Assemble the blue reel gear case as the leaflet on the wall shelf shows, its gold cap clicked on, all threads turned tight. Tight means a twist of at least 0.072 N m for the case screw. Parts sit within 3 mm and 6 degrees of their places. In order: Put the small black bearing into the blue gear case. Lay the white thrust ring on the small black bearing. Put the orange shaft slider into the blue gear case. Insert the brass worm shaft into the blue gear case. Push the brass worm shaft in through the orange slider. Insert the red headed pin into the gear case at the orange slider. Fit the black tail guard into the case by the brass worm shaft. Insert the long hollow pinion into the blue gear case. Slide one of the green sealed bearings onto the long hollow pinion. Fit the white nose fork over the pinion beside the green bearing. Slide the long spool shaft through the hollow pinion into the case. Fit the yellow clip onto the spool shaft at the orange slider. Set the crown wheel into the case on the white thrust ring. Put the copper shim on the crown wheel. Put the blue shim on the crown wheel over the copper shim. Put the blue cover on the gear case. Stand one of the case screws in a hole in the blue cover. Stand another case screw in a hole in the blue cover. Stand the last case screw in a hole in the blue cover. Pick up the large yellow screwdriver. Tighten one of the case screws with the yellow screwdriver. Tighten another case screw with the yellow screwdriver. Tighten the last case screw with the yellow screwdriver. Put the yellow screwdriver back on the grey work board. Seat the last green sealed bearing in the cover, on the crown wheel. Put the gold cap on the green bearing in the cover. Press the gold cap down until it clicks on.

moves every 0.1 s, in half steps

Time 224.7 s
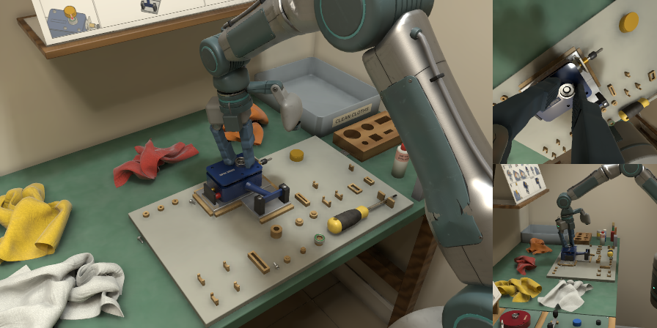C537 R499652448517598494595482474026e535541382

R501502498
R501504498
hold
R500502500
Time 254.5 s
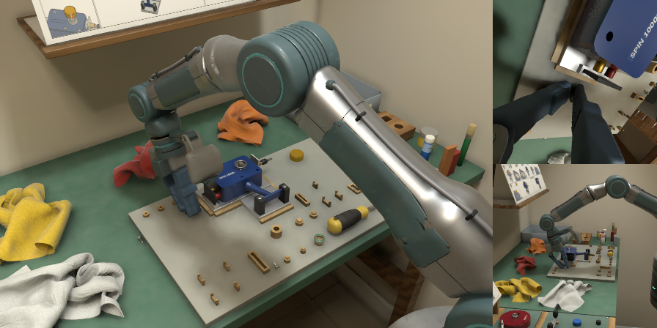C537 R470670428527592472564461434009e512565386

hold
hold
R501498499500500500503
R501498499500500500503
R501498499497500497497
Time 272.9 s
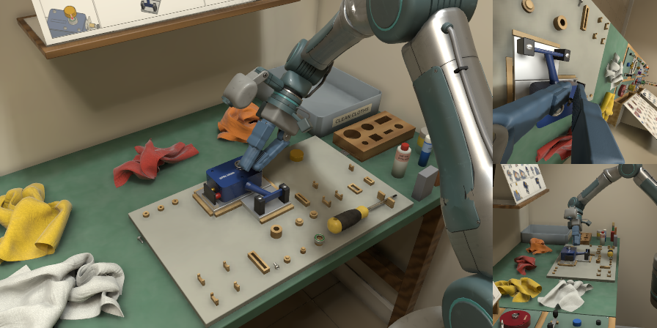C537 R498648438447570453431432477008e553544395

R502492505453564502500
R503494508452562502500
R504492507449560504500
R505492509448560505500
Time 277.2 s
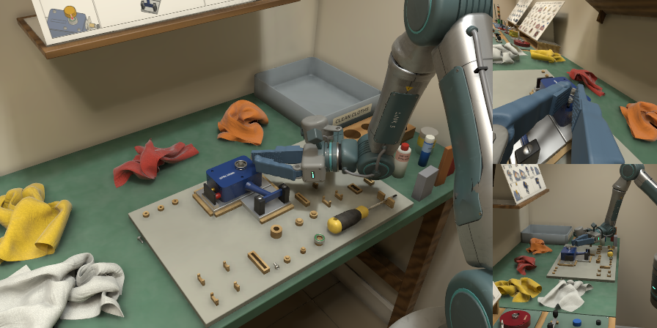C537 R501648448403516518518500598008e568549402

R500500498
R500500498
R500500498
R499502496
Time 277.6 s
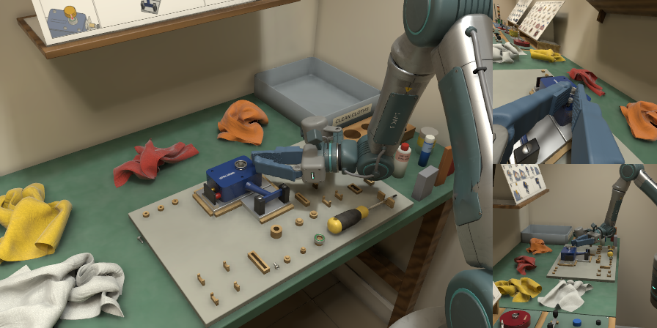C537 R501649448403516518518500598008e568549402

hold
R499500496
R500500498
R500502498
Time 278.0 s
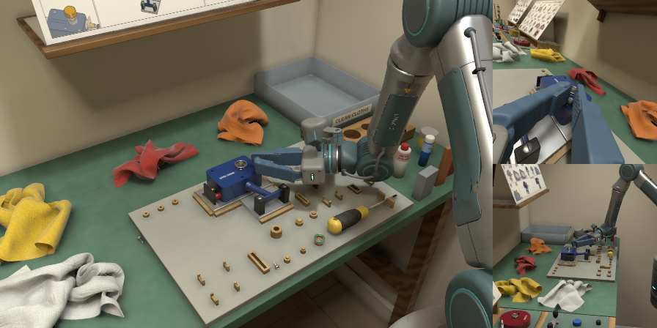C537 R501649448403516518518500598008e568550402

hold
R502500498
R502500498
R500500498
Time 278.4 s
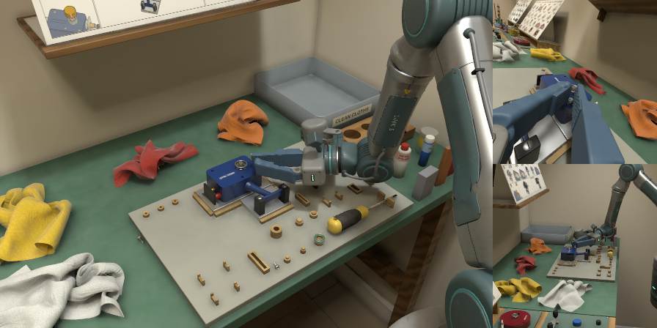C537 R501650448403516518518500598008e568551403

R500500498
R499500496
R499500496
R500500498
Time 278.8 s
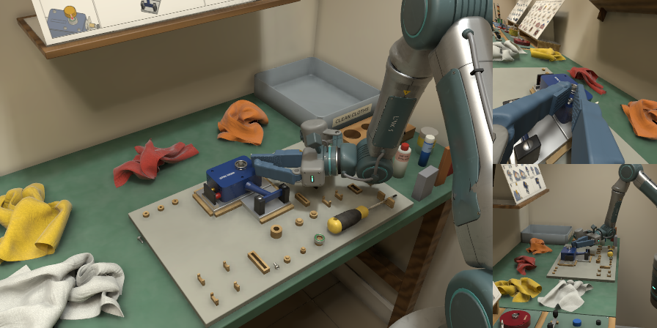C537 R501651447403516518518500598008e568551403

hold
hold
hold
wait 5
R500498498502500500504
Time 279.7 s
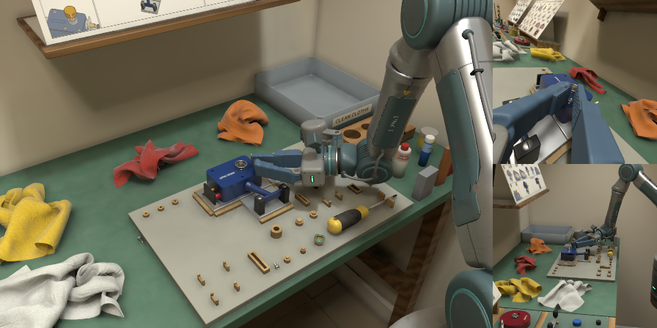C537 R501651448403516518518500598008e568551403

hold
R499498496
hold
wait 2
R500496498
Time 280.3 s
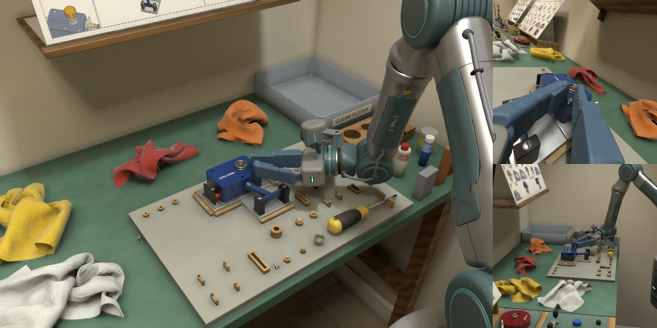C537 R501651448403516518518499598012e568551403

R500490500500500500503
R500482500
R502474498
R501474496
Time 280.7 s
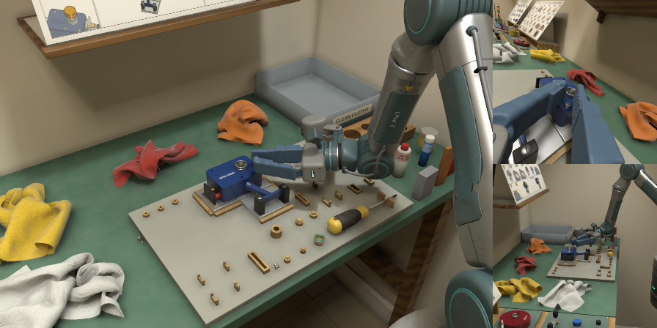C537 R501647448403516518518499598015e568549402

R500478498
R500486498
hold
R500496498
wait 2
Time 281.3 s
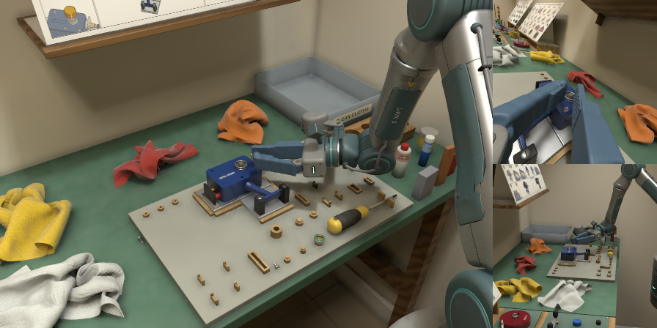C537 R501645448403516518518499598015e568547400

hold
R500500488501490496500
R500502474502478488500
R501504454504462478500
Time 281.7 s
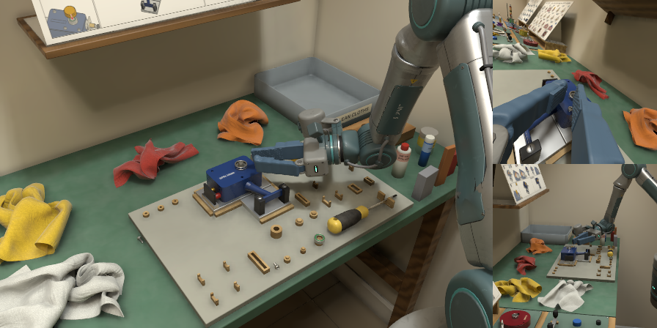C537 R501646445403521508508498600015e569546399

R504508438509446466497
R506514430513438459500
R510516429516434458500
R512518426522434459500
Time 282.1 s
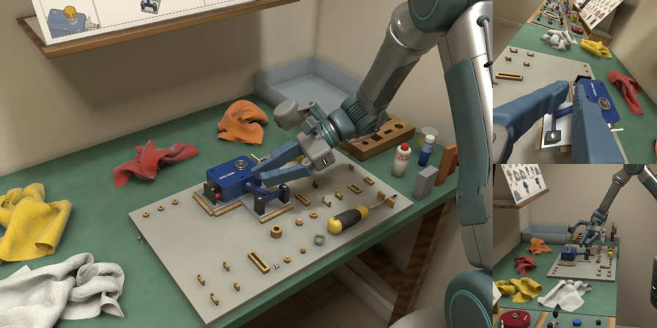C537 R503649431417548470462492592012e566542395

R512518428526434459500
R512516429529434462500
R511516432533434465500
R513518434538436468503
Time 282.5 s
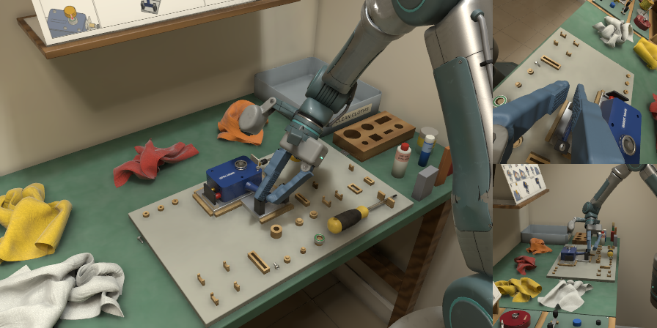C537 R506653417452575453423490562012e557536387

R514520436541436471503
R514520438542436477503
R512520439544436480497
R510518442545436483500
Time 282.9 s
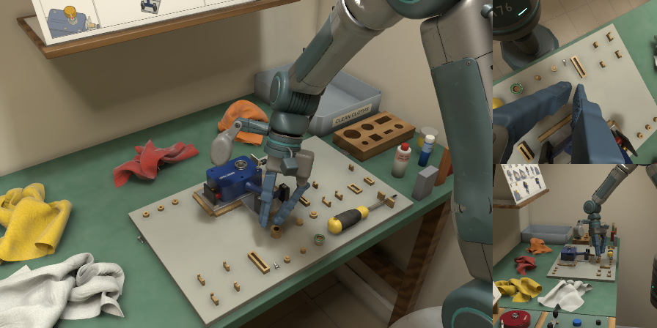C537 R509658404486593466402491517008e550528373

R509518445547436488500
R509516447545438492500
R507514452540442495500
R505510462531456498500
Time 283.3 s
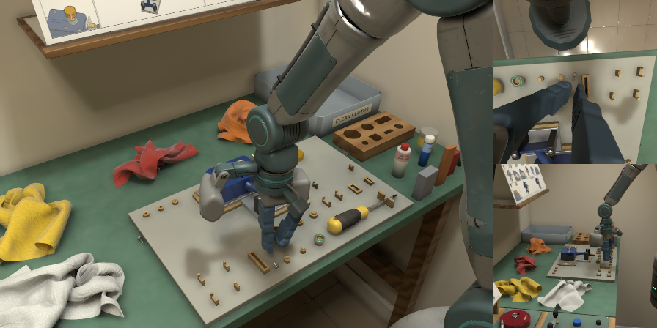C537 R510662394500600493404498472008e547521357

R504506476518472500500
R502502488508486501500
hold
hold
